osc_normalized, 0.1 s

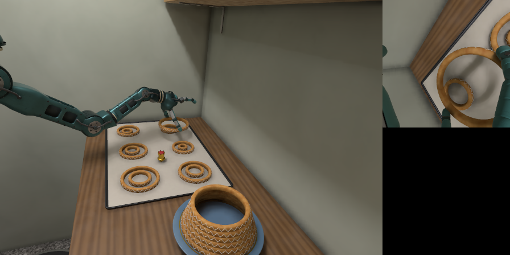R 789 -82 110, 59 -20 -79, -74 25 -62, 148, tips 0 -106 138, 84 49 146, -84 48 146. Base. Camera -3 -859 583, 68 60 -43, 68 -73 7

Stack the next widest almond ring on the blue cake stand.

[-0.082, -0.128, 0.030, 0.000, -0.004, -0.051, -1.00, 0.000, 0.000, 0.000, 0.000, 0.000, 0.000, 0.000, 0.000, 0.000, 0.000, 0.000, 0.000]
